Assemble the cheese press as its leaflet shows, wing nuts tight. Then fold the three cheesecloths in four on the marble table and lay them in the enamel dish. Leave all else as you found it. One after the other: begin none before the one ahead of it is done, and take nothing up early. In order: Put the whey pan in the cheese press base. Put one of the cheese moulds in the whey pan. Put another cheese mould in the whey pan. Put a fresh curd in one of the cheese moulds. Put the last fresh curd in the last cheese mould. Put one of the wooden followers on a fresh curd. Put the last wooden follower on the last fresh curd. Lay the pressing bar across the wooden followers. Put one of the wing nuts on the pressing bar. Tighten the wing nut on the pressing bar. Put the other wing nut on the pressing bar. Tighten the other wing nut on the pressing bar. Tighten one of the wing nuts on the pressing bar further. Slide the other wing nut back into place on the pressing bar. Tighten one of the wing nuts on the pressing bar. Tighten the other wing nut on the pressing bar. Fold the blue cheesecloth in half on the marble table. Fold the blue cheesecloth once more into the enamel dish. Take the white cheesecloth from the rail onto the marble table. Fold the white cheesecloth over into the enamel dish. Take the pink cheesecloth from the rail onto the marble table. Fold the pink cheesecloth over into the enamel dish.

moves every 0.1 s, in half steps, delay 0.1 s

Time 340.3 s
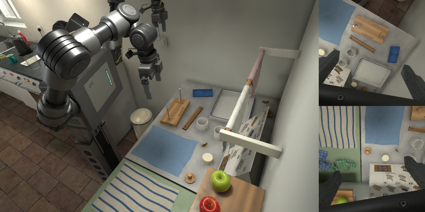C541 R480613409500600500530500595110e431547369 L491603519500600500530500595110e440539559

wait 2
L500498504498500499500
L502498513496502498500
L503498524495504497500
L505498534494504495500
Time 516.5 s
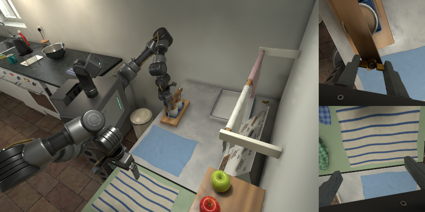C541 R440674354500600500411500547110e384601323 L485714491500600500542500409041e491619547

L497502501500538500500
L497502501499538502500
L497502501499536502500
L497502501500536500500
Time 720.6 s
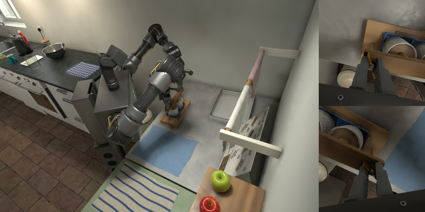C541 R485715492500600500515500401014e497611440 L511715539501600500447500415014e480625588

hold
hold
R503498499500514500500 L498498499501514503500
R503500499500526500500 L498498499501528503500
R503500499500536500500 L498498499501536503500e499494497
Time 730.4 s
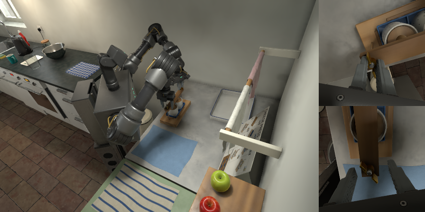C541 R485715492500600500594500466046e492606442 L511715539501600500410501456015e480624587

hold
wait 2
R495498502500500500487
R492498503500500500475
hold
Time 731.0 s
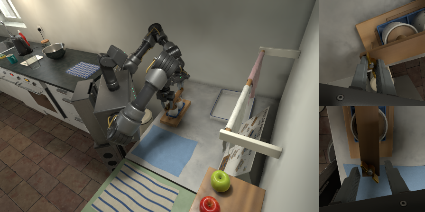C541 R484715492500600500594500465044e492606442 L511715539501600500410501456015e480624587

hold
hold
R498500499500500500489
hold
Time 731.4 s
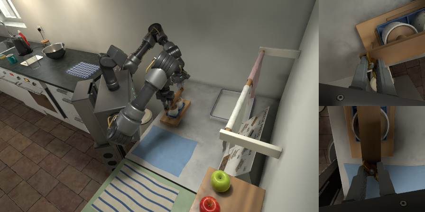C541 R484715492500600500594500465015e492606442 L511715539501600500410501456015e480624587

hold
hold
hold
hold
R500498500500514500500
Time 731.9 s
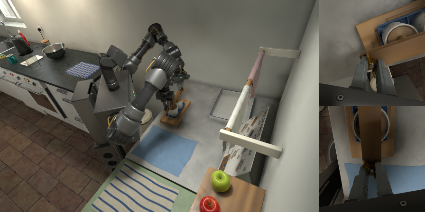C541 R484715492500600500594500466014e492606442 L511715538501600500410501456015e480624587

R500498500500528500500
R502498501500536500500
R503498499500536500500
R503498499500526500500
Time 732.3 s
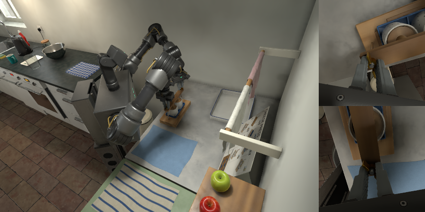C541 R484715492499600501587501450015e493607441 L511715538501600500410501456015e480624587

hold
hold
hold
hold
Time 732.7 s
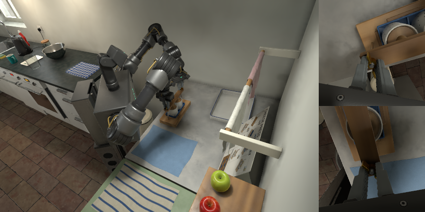C541 R483715492499600501584501447015e494608441 L511715538501600500410501456015e480624587

hold
hold
R505500498498520499500
R505500498498534499500
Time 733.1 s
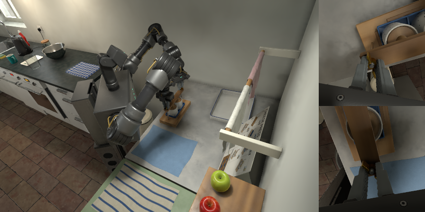C541 R483715492499600501584501446015e494608441 L511715538501600500410501456015e480624587

R505500498498544499500e503502499
R507498499501544498500
R507498499499534497500
hold
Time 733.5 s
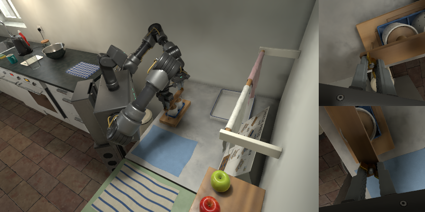C541 R483715492500600501572501431021e494608441 L511715538501600500410501457015e480624587

hold
R510500498500514500500
hold
hold
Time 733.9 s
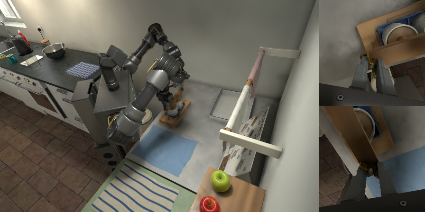C541 R483715492499600500571501429022e494608441 L511715538502600500410501457015e480624587

hold
R510500498499500497500 L495500502501518503500
R510498498501490498500 L495500502501532503500
R510500498501480498500 L495500502501540503500
R511500497501480498500 L495500502501542503500e498490495
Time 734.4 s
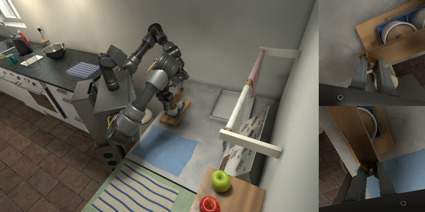C541 R483715492499600501576501435019e494608442 L511715538501600500406501465017e480624587

R509500496499490497500 L495500502501532503500
R509498496498500499500
hold
hold
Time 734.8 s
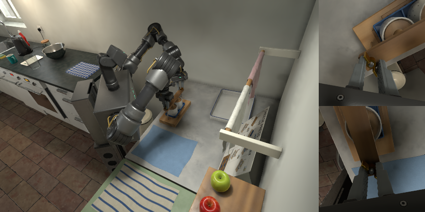C541 R483715493499600501582501443016e494608442 L511715539501600499403501476020e480623587

R509500496499506497504 L496500500502510501500
R509500496499504497510 L495500502502506501509
R512500495499502497503 L495500502503498504500
R505498498499498497503 L496498500503490504510
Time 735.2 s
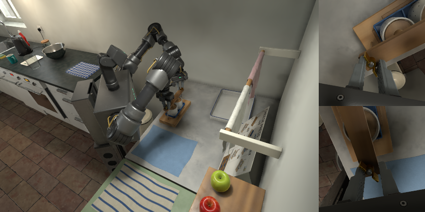C541 R484715492500600500582501443027e494608441 L511715539501600500404501473020e480623587

R505496498499496497500 L496494500503484504510
R505492498499494497514 L497488501501482503515
R504482500 L500476500501482503500
R500472500500500500500 L500466500502482501500
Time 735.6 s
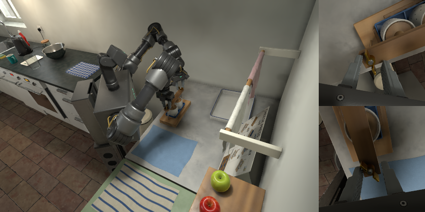C541 R485714492501600500584499446033e493606441 L511713539499600501408499460034e480622587

R498462499500506500500 L498458499500484500500
R496456498500510500500e480472483 L497454496500486500500
R498458495500514500500 L496460495500482500500
R499464488500518500503 L495468493500476500500
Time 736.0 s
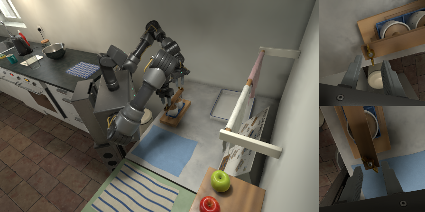C541 R484706492501600500581499441033e490601438 L510705538499600501413500450034e476618586

R501474480500524500500 L494480490500470500500
R502482474500530500500 L493488487502464501500
R503490468500534500500 L491492486502462501500
R503492465500534500500 L489492487500462500503e499490493
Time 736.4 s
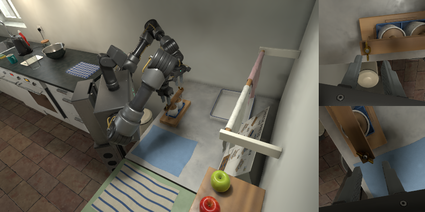C541 R484702488501600500570499429036e490599433 L509702536499600501425500434034e476616585

R503492465500536500500 L489492487501462498500e497488494
R503492465500536500500 L489492487501460498500
R503494465500536500500 L490494485500460500500
R503494465500536500500 L490492485500462500500
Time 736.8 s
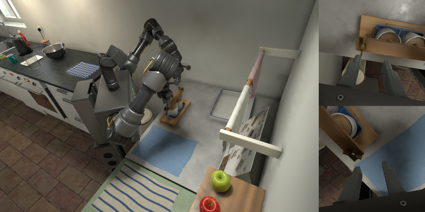C541 R485700480501600500548500412036e492598425 L507700534500600501449501414037e476614584

R503492465500536500500 L489494487500462500500
R503492465500536500500 L489494487500462500500
R503492465500536500500e499490468 L489492487500462500500
R503494465500536500503 L490492485500462500500
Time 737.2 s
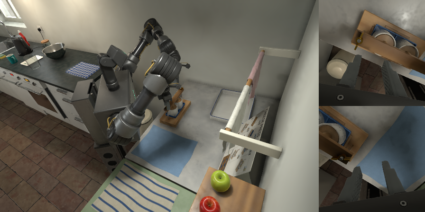C541 R486699473501600500524500403036e494597418 L505699531499600501474501404037e476614583

R504492466500536500500 L490492485500460500500
R503492465500536500500 L490494485500460500500
R503492465500536500500 L490494488500460500500e498490490
R503492465500536500500 L489494487500462500503
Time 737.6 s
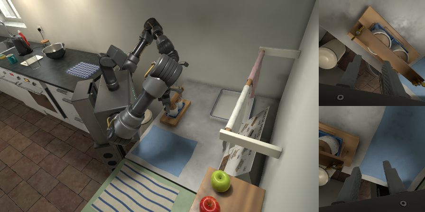C541 R486697467501600500502500400039e494596413 L503697529499600501498501400037e476613582

R504492466500536500500 L489492487500462500500
R503494468499534502500 L488492485500462500500
R502494470499536502500 L488494485502460501500
R503496472500536500500 L484496483502460501500
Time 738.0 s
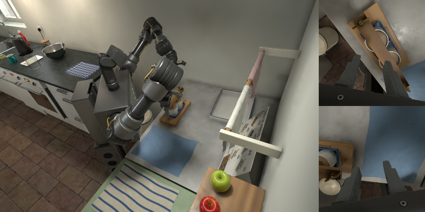C541 R487696459501600500474500403039e494595404 L500696525499600501528501404040e476611580

R503496477500536500500e492494477 L482498482500462500500
R504498480500536500500 L481498481500462500500
R502496483500536500500 L481498481500462500500
R502498483500534500500 L482498479500462500500
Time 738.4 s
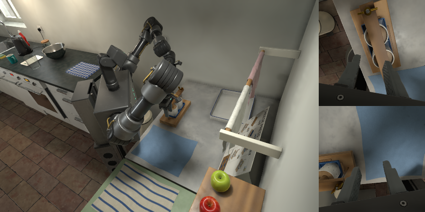C541 R488695456501600500453500412039e493594400 L497695522499600501550501413040e477610579

R503498481500536500500 L482498479500460500500e499486484
R504498480500536500500 L483496477500460500500
R503498481500536500500 L480496478500460500500
R503498481500536500500 L480498478500462500500
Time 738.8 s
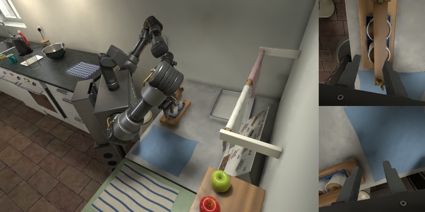C541 R488695451501600500431501428039e493594395 L493695517499600501574501433040e477608575

R505498482500536500500 L481498481500462500500
R505498482500536500500 L481498481500462500500
R502498483500536500500e490494485 L482498479500460500500
R500496482500536500500 L482498479500460500500
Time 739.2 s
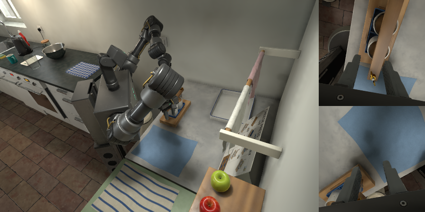C541 R489695448501600500415501448039e492594391 L489695513499600501589501455040e478606572

R500496482500534500500 L482498479500460500500
R503498481500536500500 L480498478500462500500
R505498482500536500500 L482498479502462501500
R505498482500536500500 L482498479502462501500e498484478
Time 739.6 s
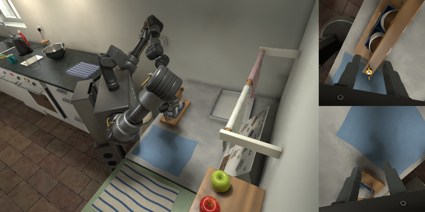C541 R490694445501600500405501468039e491594389 L486694509499600501597501478040e478605569

R502498483500532500500 L482498482500466500500
R501498485500528500500 L483498484500470500500
R500498491498518499500 L489498490500478500500
R501500494498512499500 L495498493500486500500
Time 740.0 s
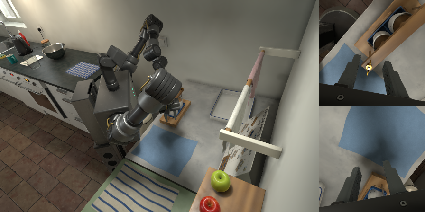C541 R490694441501600500401501490039e490594385 L482694506499600501600501502040e478602565

R501500498500506500500 L497500496
L498500499500498500500
hold
hold
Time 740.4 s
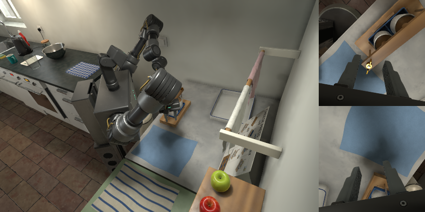C541 R490694441501600500400501493039e490594384 L482694505499600501600501505040e478602564

hold
R500500500 B500500498
B500500491
B500500481
R499500497 B500500470
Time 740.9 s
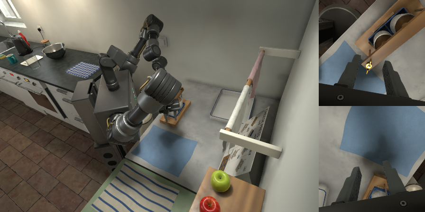C541 R490694440501600500400501494039e488594382 L483694504499600501600501503040e481602562

L500500496 B500500460
B500500450
B500500441
R499500497 B500500435
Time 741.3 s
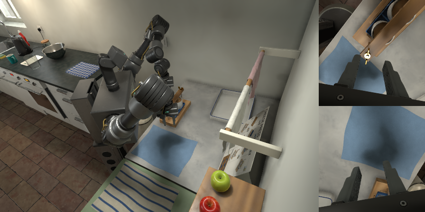C541 R486694430501600500400501506039e477594372 L487694494499600501600501491040e493602551

B500500429
B500500424
B500500418
B500500415
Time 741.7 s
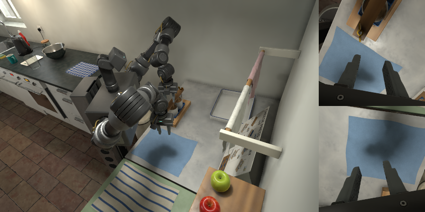C541 R479694416501600500403501523039e461594362 L491694480499600501597501474040e506602537

B500500414
B500500414
B500500415
B500500419
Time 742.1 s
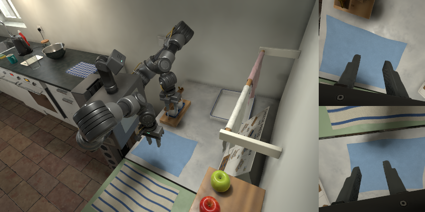C541 R463694398501600499413501549039e428594350 L492694456500600501586501449040e523602503

L500500500 B500500421
B500500427
B500500433
B500500441
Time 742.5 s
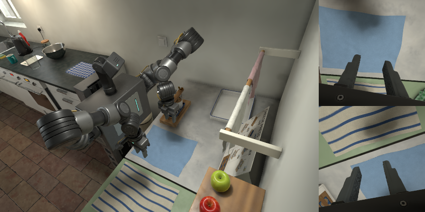C541 R449694388501600499424501565039e409594348 L489694439500600501574501433040e528602483

B500500448
B500500457
B500500467
R502500501 L501498503 B500500478
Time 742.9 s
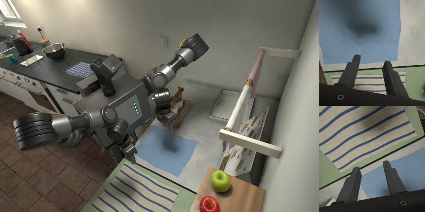C541 R437694382501600499435501576039e391594348 L484694427500600501563501422040e529602464

B500500488
L503500504 B496500497
B485500500
B471500501
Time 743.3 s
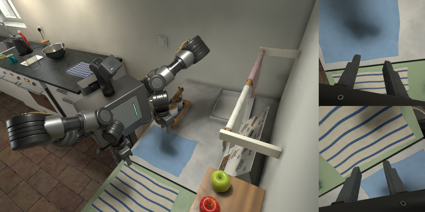C541 R433694381500600499438501579039e385594351 L482694424500600502560501420040e528602461

B458500500
B447500500
B439500500
R498498504 B437500500
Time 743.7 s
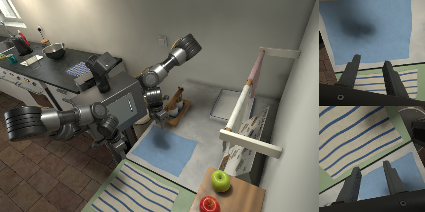C541 R421694395500600499438501579039e372594366 L470694438500600501560501420040e515602477

B437500500
B442500500
B451500500
B464500500
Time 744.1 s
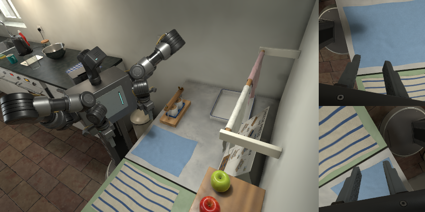C541 R407694413501600499438501579039e360594381 L456694456500600501560501420040e503602491

B477500500
B491500502
B499500514
B501500532
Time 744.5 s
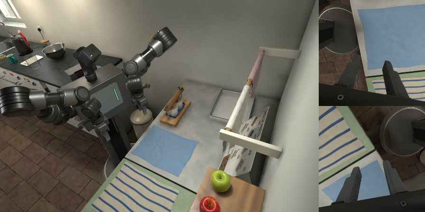C541 R400694421501600499438501578039e355594389 L449694464501600501560500420040e496602501

R504500502 B501500550
L501498507 B501500562
B500500568
R502500501 B500500567
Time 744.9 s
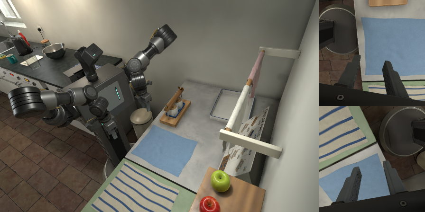C541 R413694426501600499427501569039e374594387 L455694475500600501571501429040e495602521

L498500499500498500500 B500500559
L498500499 B500500545
L498500499500500500500 B500500527
R496500498
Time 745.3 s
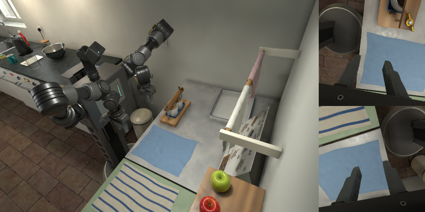C541 R424694433501600499418501557039e389594389 L458694488500600501581501442040e492602537

L497500496
R497500496
hold
hold
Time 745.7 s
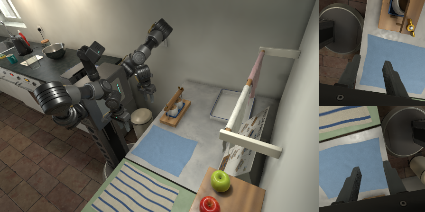C541 R425694433501600499417501556039e389594388 L458694488500600501582501442040e492602537

hold
R499510502 L500510500
R499524502 L499522497
R501546503 L497544496500498500500
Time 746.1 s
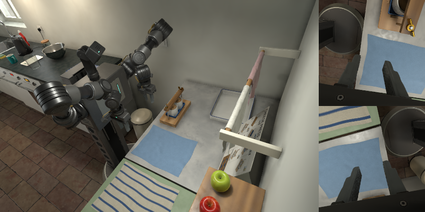C541 R425694433501600499417501556039e390594388 L458694489500600501582501442040e492603537

R503562504500498500500 L498564495
R502582505 L498582495498496499500
R501592507502496501500e579556505 L497592492498496499500e511540436
R501596507 L495596493497496501500e495526432
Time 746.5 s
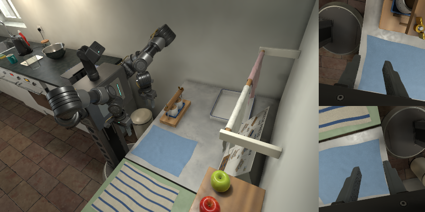C541 R425706434501600499417501555039e400601388 L457706488500600501583501444040e496610528

R499596506 L497596494498496499500e501538430
R499598506 L497596494498496499500e515568433
R502598505500498500500 L501598494e525588441
R504596502 L505596494499498502500e525592452
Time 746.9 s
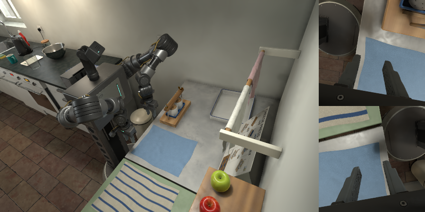C541 R425726435500600500416500554039e416616390 L457726486500600500584500446040e497619514

R504590497 L505590496
R502578496 L504578497
R501566498 L501564498
R500548500 L501548498
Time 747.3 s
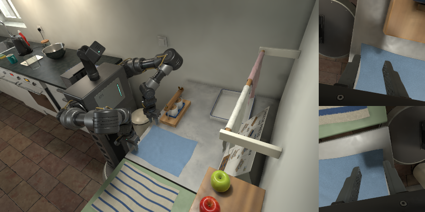C541 R425746435500600500416500554039e428637389 L458746485499600500585501447040e502641505

R502532501 L502532501
R500520500 L502522501
R500516500 L500516500
R500510500 L498510499
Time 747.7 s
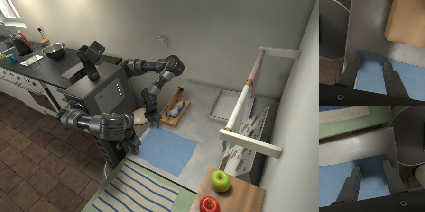C541 R426752435500600500416500554039e430643389 L458753485499600500585500447040e503646504

R500506500 L500506500
hold
R500502500
hold
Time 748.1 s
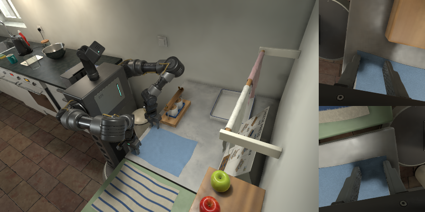C541 R426753435500600500416500554039e430644389 L458753485500600500584500446040e503647504

hold
R503502499500500500495 L503504499500500500494
R504502497500500500490 L504504497500500500490
R506502497 L506504497
R507502495500500500493 L507504495500500500491
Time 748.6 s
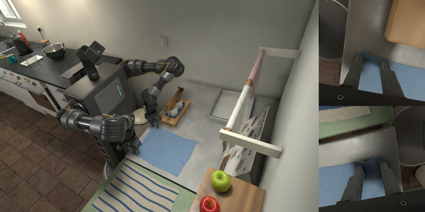C541 R426753435500600500415500553030e430644389 L458753485500600499584500446030e503647504

R507502495 L509504496
R507502495500500500493 L506504497502500501494
R507502495 L508504497
R507502495500500500494 L509504496500500500493
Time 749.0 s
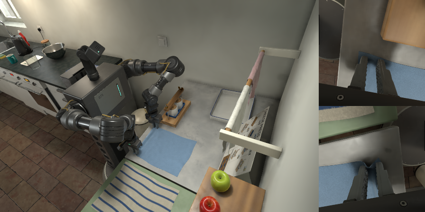C541 R427753434500600500415500553016e429644388 L460753484500600500584500446016e504647505

R507502495 L509504496
R507502495500500500495 L506504497500500500495
R507502495500500500495 L506504497500498500495
R505502494 L506504497
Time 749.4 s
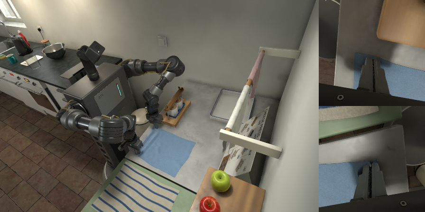C541 R429753433500600500415500553003e429644387 L461753483500600500584500446001e504647505

hold
L504504500
hold
hold
L502500501
